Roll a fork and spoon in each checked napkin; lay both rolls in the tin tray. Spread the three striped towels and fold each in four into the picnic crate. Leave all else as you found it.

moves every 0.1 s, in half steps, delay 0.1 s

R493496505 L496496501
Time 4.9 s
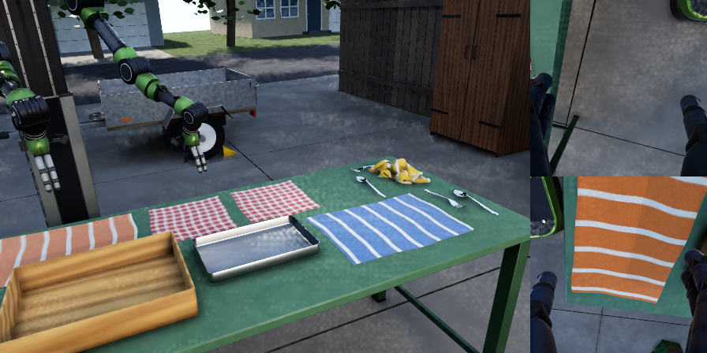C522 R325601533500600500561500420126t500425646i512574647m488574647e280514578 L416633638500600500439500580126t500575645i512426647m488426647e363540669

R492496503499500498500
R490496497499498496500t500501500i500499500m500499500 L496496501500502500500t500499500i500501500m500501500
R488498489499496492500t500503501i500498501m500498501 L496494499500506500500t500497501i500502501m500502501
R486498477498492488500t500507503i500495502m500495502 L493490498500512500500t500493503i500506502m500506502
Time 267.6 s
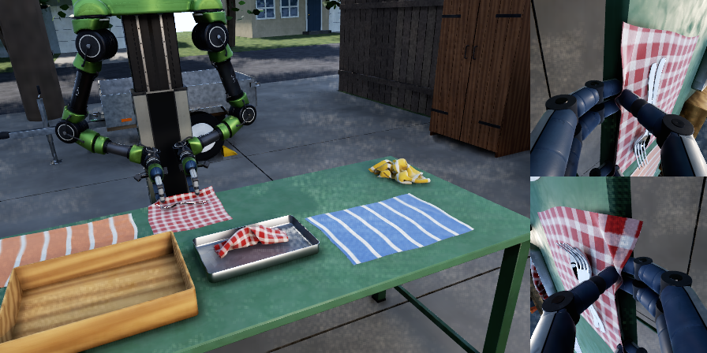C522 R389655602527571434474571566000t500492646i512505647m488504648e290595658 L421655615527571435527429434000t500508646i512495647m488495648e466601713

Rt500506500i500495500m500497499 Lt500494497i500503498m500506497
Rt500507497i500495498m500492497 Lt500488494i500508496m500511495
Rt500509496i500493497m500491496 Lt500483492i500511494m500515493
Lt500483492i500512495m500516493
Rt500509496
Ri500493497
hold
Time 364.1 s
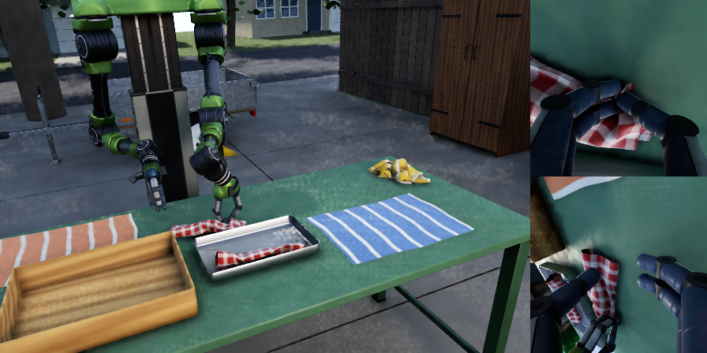C522 R398641562524579443483561578037t500472646i512526647m488527647e319604667 L457654555494600497590506544000t500506642i512493644m488494644e441587634

hold
L502500506
L502494506501502496500
L503488508500504494500m500507498
L502480506499508490500
L503474508499510490500t500493498
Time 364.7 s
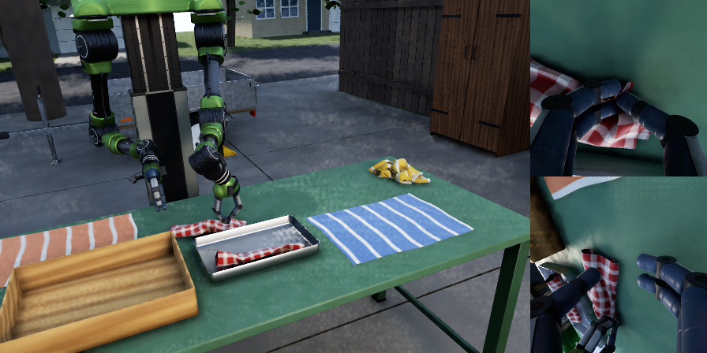C522 R398641562524579443483561578037t500472646i512526647m488527647e319604667 L457653555496600497590504543000t500506642i512494644m488494645e441588635

L503472508497514491500t500493497i500506498
L505472507495516491500
L505474507494518494500t500492497m500507497
L507474508493520492500
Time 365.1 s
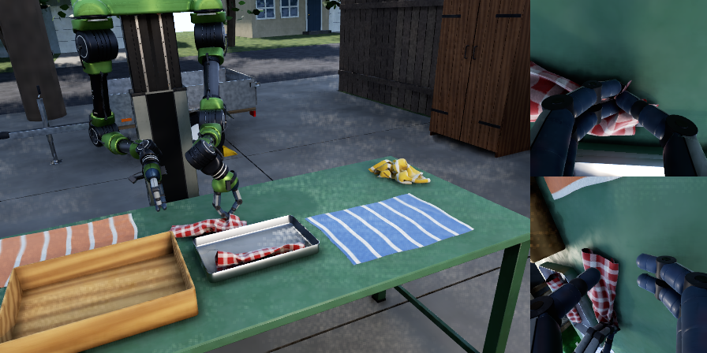C522 R398641562524579443483561578037t500472646i512526647m488527647e319604667 L458649556501600495594500535000t500506643i512494645m488494645e440590638

L507474508491522493500i500507497
L510474509488524491500m500508497
L510474509487528492500t500492496
L510474511485530488500
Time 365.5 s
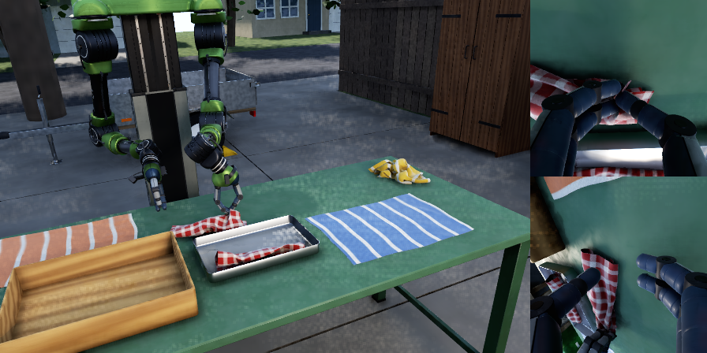C522 R398641562524579443483561578037t500472646i512526647m488527647e319604667 L459645557505599490597498523000t500506643i512493645m488494645e439594644

L510476511485532488500i500508497
L510480509485530488500
L509484507488524489500
L506490506491516493500
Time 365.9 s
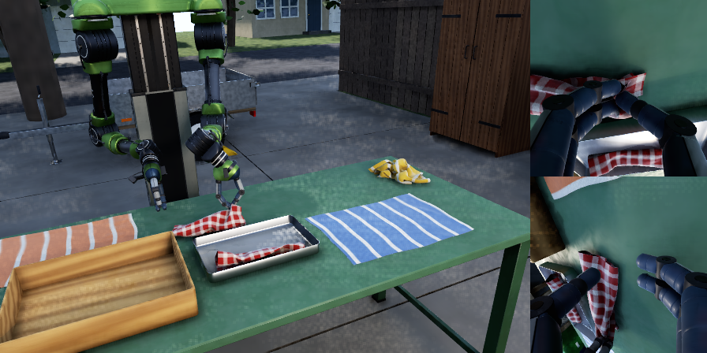C522 R398641562524579443483561578037t500472646i512526647m488527647e319604667 L461641558508598481600493506000t500506643i512494645m488494646e439598653

hold
L501496502
hold
hold
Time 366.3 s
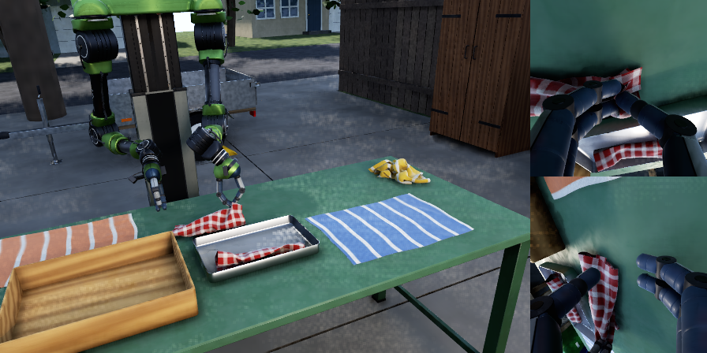C522 R398641562524579443483561578037t500472646i512526647m488527647e319604667 L461640558509597477600491501000t500506643i512494645m488494646e439600656

hold
hold
hold
L506492504497508497500
L510482505495516493500
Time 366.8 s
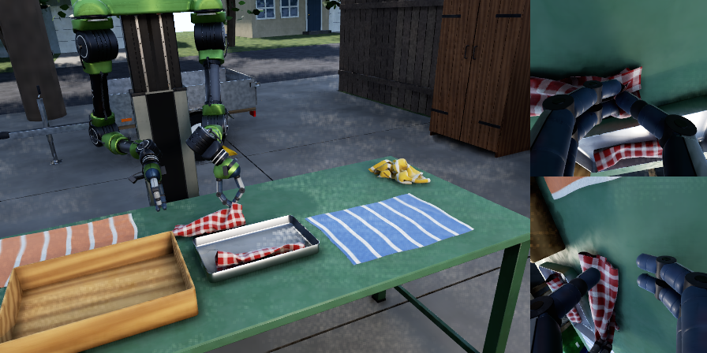C522 R398641562524579443483561578037t500472646i512526647m488527647e319604667 L461640558509597477600491501000t500506643i512494645m488494646e439600656

L517472507492524488500
L519466506488530485500
L519464506488534483500m500508496
L518462504487536481500
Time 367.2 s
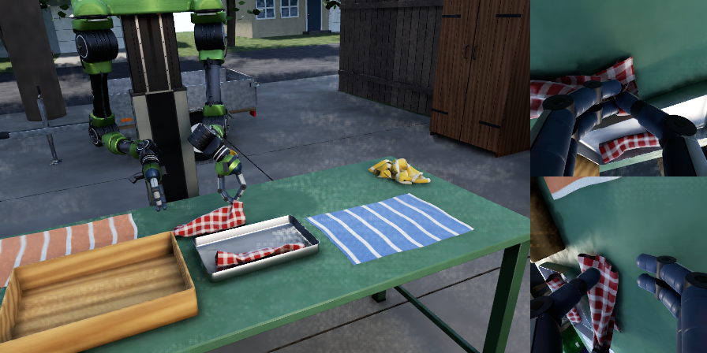C522 R398641562524579443483561578037t500472646i512526647m488527647e319604667 L464637559512595473598485490000t500506643i512494645m488494646e439602661

L518462502486536479500
L515462501488534479500
L515462499488534479500
L513462500490532478500
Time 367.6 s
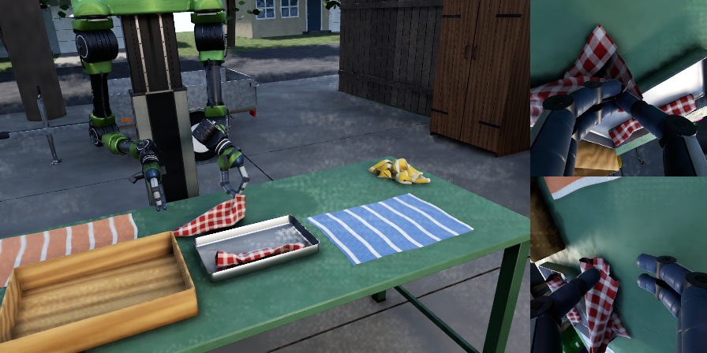C522 R398641562524579443483561578037t500472646i512526647m488527647e319604667 L467631559515592463592473472000t500506643i512494645m488495645e440604668

L512464498491530480500
L510470499491526482500
L506478498
hold
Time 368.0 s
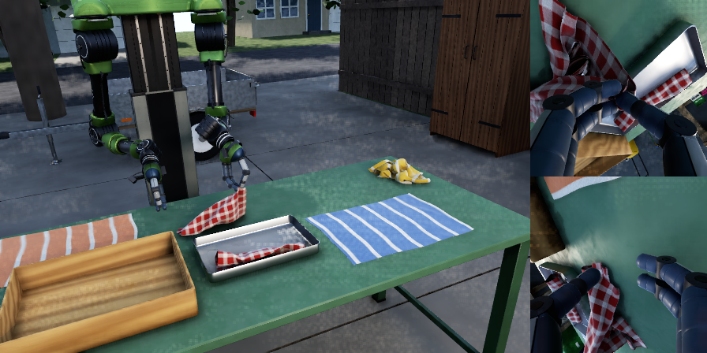C522 R398641562524579443483561578037t500472646i512526647m488527647e319604667 L469625558518588456582462458000t500506643i512494645m488495645e440605673

hold
hold
hold
hold
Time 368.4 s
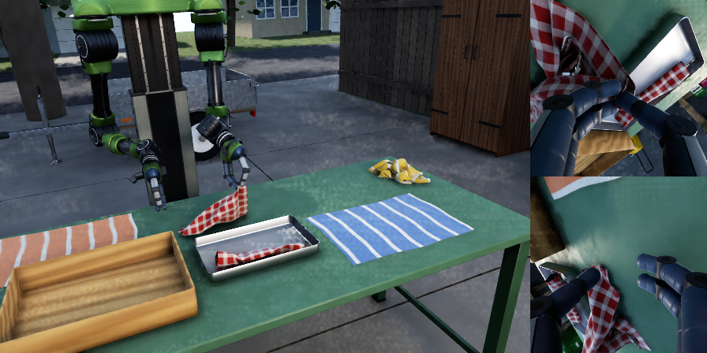C522 R398641562524579443483561578037t500472646i512526647m488527647e319604667 L469624557519587454580459456000t500506643i512494645m488495645e440605674

hold
hold
hold
hold
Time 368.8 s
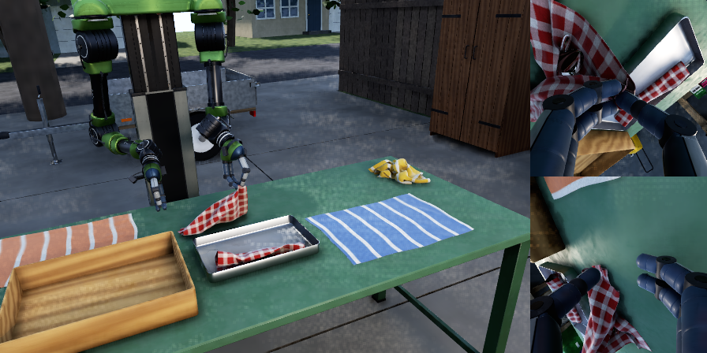C522 R398641562524579443483561578037t500472646i512526647m488527647e319604667 L469624558519587454580459456000t500506643i512494645m488495645e440605674

hold
hold
hold
R508500504498500501500
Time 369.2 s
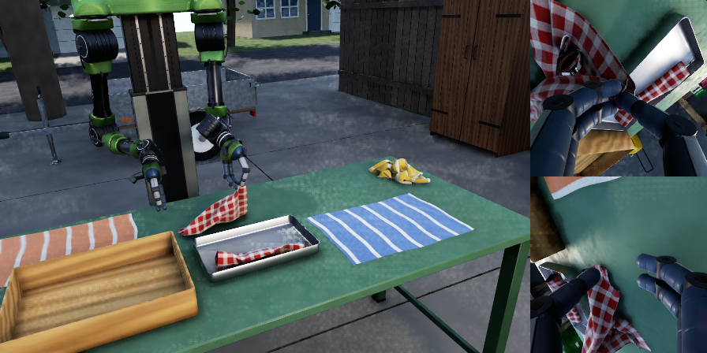C522 R398641562524579443483561578037t500472646i512526647m488527647e319604667 L469624557519587454580459456000t500506643i512494645m488495645e440605674

R517500505496500499500t500498500i500502500m500502500
R536502506494498500500
R551504507491498499500t500496500i500504500m500504500
R566506506489496500500
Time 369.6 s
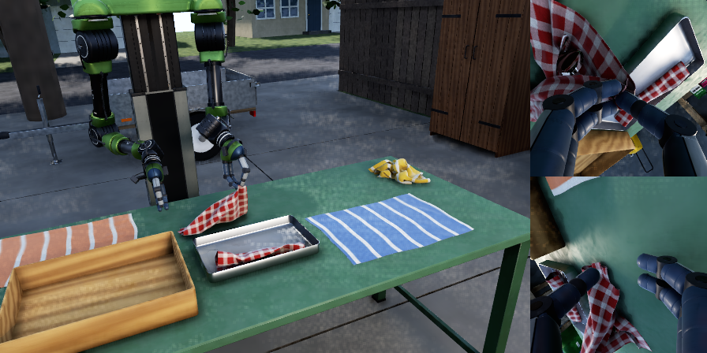C522 R401641563524578442483562577040t500471646i512528647m488528647e320604665 L469624558519587454580459456000t500506643i512494645m488495645e440605674

R572508504489496500500t500497500i500503500m500503500
R573510502489494500500
R572510500491494499500i500502500
R571512498492496501500i500501500
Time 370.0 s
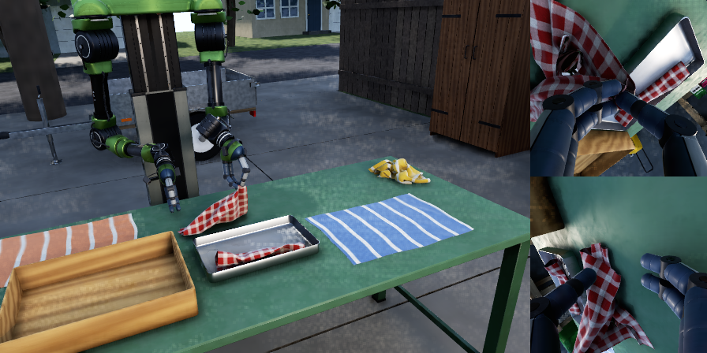C522 R412643563525574438481567572046t500468646i512531647m488531647e324606659 L469624557519587454580459456000t500506643i512494645m488495645e440605674

R572512494494496500500
R575514490494496502500
R576516486494494502500
R572516483
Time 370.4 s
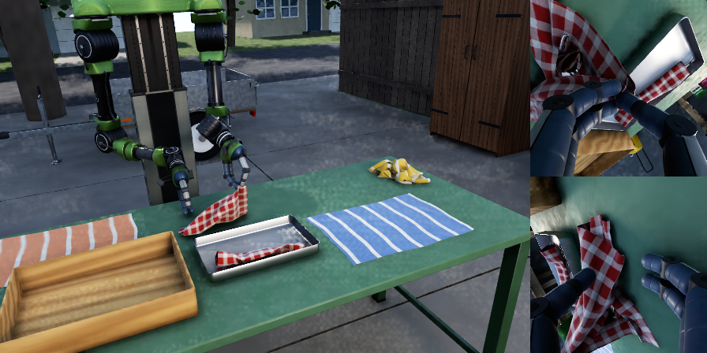C522 R424645562526572435480570569047t500468646i512532647m488531647e332607653 L469624557519587454580459456000t500506643i512494645m488495645e440605674

R565514479496496501500
R549510472
R534506469
R522502465
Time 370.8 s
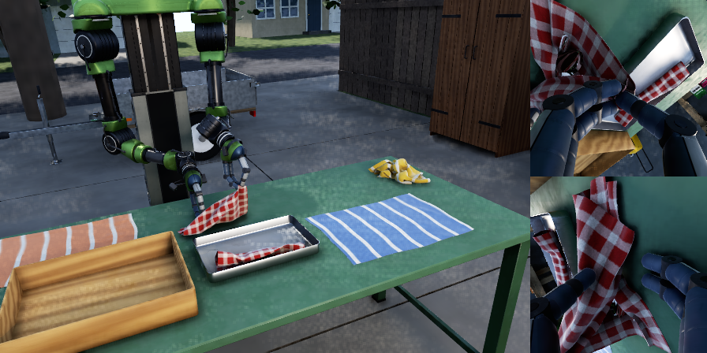C522 R435648558527570434477571567047t500467646i512532647m488531647e342607648 L469624557519587454580459456000t500506643i512494645m488495645e440605674

R516500467
R513498470
R508498476
R505494485
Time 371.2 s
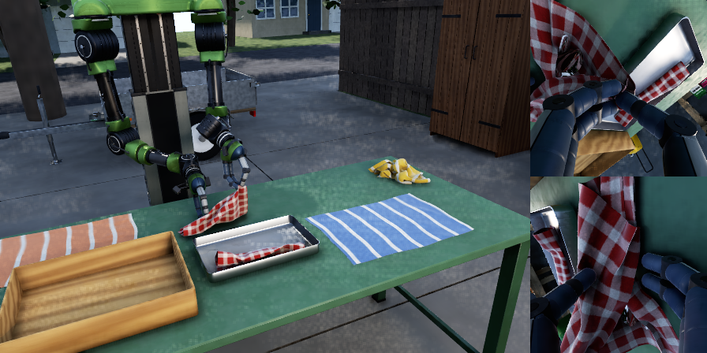C522 R439648553527570434477571567047t500467646i512532647m488531647e347606645 L469624558519587454580459456000t500506643i512494645m488495645e440605674

R502490493
R499484498
R498480501
R498480501
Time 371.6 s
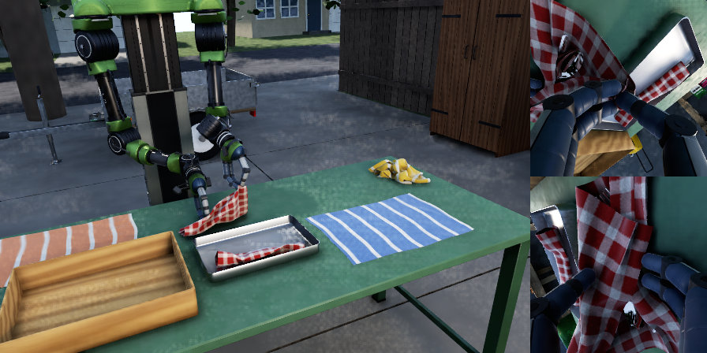C522 R440647550527570434477571567047t500467646i512532647m488531647e348606644 L469624558519587454580459456000t500506643i512494645m488495645e440605674

R498486501
R498490501
hold
hold
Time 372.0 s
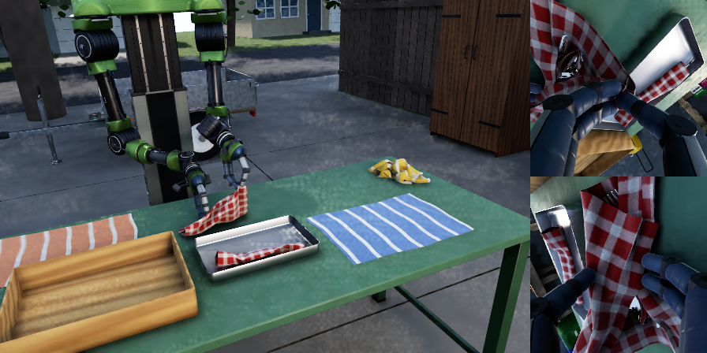C522 R439645550527571434477571567047t500467646i512532647m488531647e347606644 L469624558519587454580459456000t500506643i512494645m488495645e440605674

hold
hold
hold
hold
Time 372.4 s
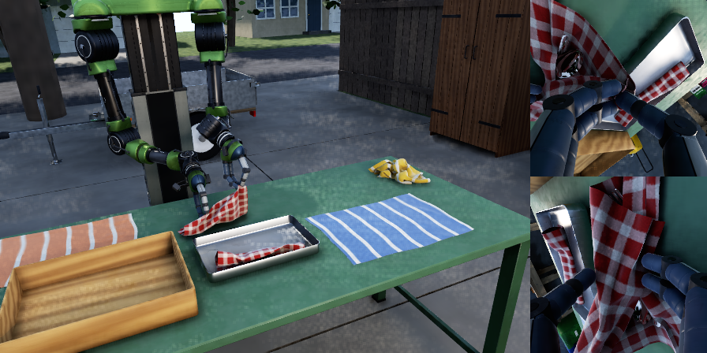C522 R439644550527570434477571567047t500467646i512532647m488531647e347606644 L469624558519587454580459456000t500506643i512494645m488495645e440605674

hold
hold
hold
hold
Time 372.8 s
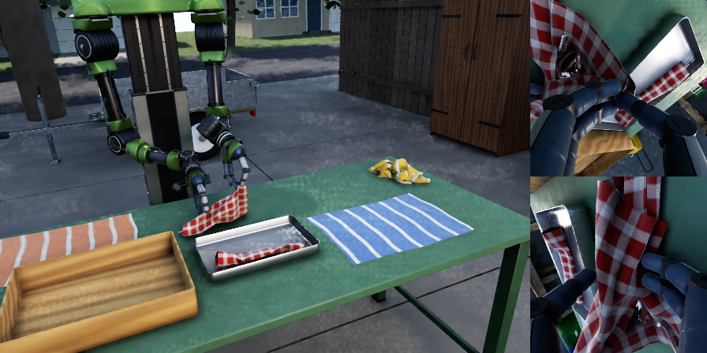C522 R439644550527570434477571567047t500467646i512532647m488531647e347606644 L469624558519587454580459456000t500506643i512494645m488495645e440605674

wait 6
R499502503t500502500i500498500m500498500
R497506503t500503500
R497508503t500508498i500495499m500495499
R497508503t500506500i500495500m500495500
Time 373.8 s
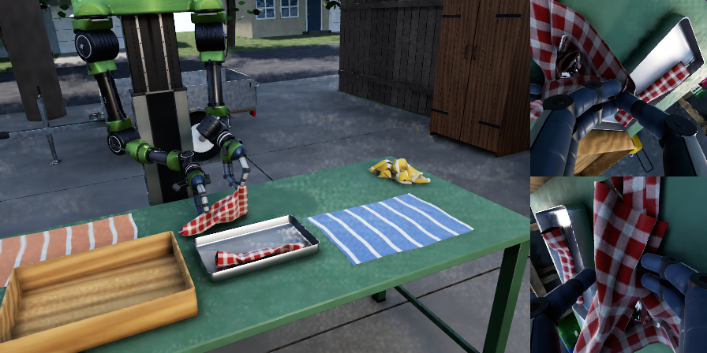C522 R439645550527570434477571567045t500469646i512531647m488530647e347606644 L469624558519587454580459456000t500506643i512494645m488495645e440605674

R497506503t500505500i500495500m500495500
R497506503t500503501i500496501m500496501
R499504504t500504500i500495500m500495500
R499504503t500505500i500495500m500495500
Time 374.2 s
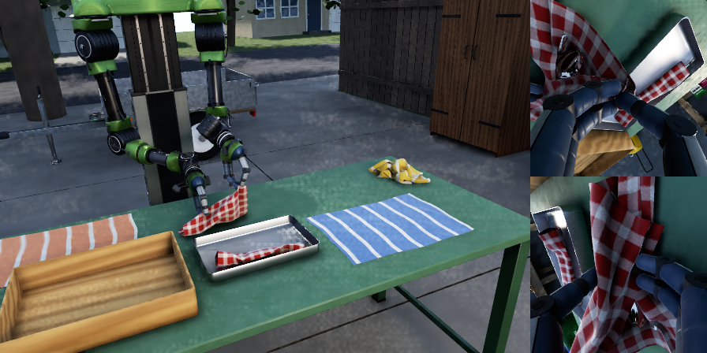C522 R439646551527570434477571567033t500475645i512525647m488525647e347606644 L469624558519587454580459456000t500506643i512494645m488495645e440605674

R499502503t500505500i500494500m500495500
R499502503t500501500i500499500m500499500
Rt500507498i500495499m500494499
Rt500512496i500491497m500490497
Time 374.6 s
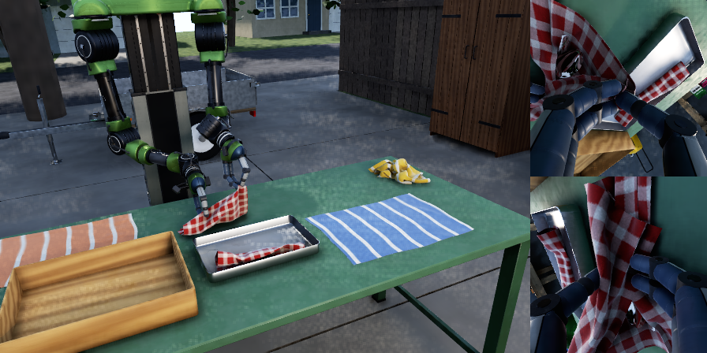C522 R439647551527570434477571567023t500480645i512520647m488520647e347606644 L469624558519587454580459456000t500506643i512494645m488495645e440605674

Rt500514495i500489497m500489497
Rt500510496i500491497m500491497
Rt500506498i500493498m500494498
R499500503t500504499i500495499m500495499
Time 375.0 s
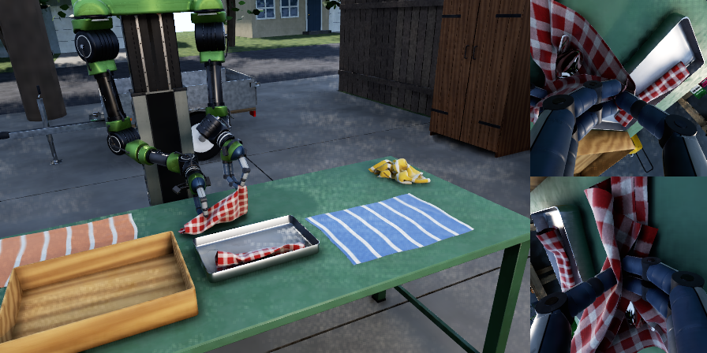C522 R439647551527570434477571567000t500493641i512510644m488510644e347606644 L469624558519587454580459456000t500506643i512494645m488495645e440605674

hold
R497502503t500504499i500497499
R497502503i500496499m500496499
R496502506
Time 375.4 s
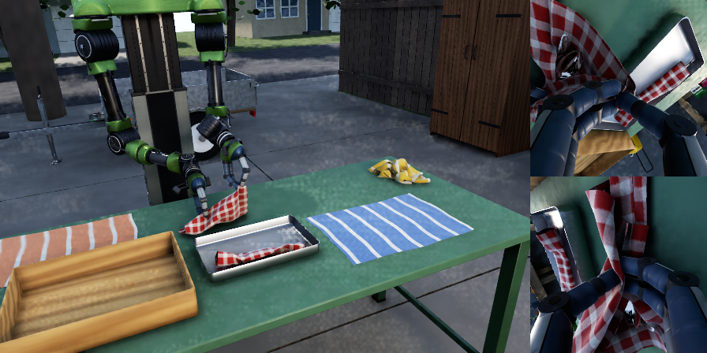C522 R439647551527570434477571567000t500495641i512507644m488508644e347606644 L469624558519587454580459456000t500506643i512494645m488495645e440605674

R496502506t500505499
R496500508i500496499m500495499
R496500506i500495499
Rt500506497i500494498m500494498
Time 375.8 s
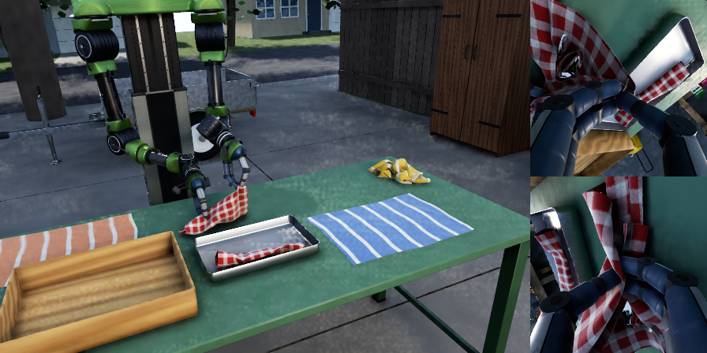C522 R438648552527570434477571567000t500495642i512507644m488508644e346606644 L469624558519587454580459456000t500506643i512494645m488495645e440605674

hold
Rt500507497i500494498m500493498
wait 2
Ri500493497
Rt500508497m500493497
hold
R499498503
R498492501501500502500
R498486501503500501500
